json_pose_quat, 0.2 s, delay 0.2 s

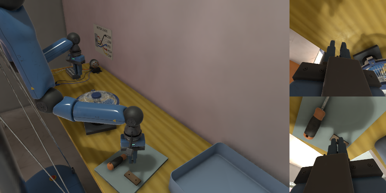R 358 -484 87, 0 0 -100, 86 -51 0, 8. L 396 228 211, 2 5 -100, 53 -85 -3, 17. Base. Camera 43 -947 718, 53 68 -50, 80 -59 5
{"right": {"position": [0.358, -0.484, 0.087], "rotation": [0.002, 0.869, 0.496, -0.001], "gripper": 0.008}, "left": {"position": [0.396, 0.228, 0.211], "rotation": [0.023, -0.961, -0.273, -0.019], "gripper": 0.017}, "base": [0.000, 0.000, 0.000]}

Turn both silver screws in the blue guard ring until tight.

{"right": {"position": [0.355, -0.390, 0.135], "rotation": [-0.001, 0.670, 0.743, -0.001], "gripper": 0.005}, "left": {"position": [0.400, 0.182, 0.208], "rotation": [0.012, -0.868, -0.497, -0.016]}}
